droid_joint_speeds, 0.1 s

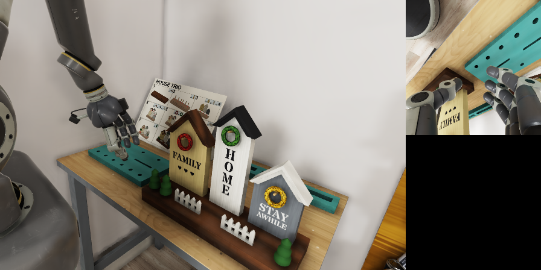R joints -42 28 9 121 -59 38 33, 447 312 138, 35 -12 -93, 63 77 13, 45, tips 0 -35 175, 30 34 178, 0 33 178, -30 33 178. Torso joints 801. Base. Camera 76 -340 492, 69 62 -38, 69 -72 8

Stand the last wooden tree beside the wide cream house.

[-0.27, 0.28, 0.12, -0.50, 0.08, 0.41, -0.05, 0.68, 0.000, 0.000, 0.000, 0.000, 0.000, 0.000, 0.000, 0.000, 0.000, 0.000, 0.000, 0.000, 0.000, 0.000, 0.000, 0.00]
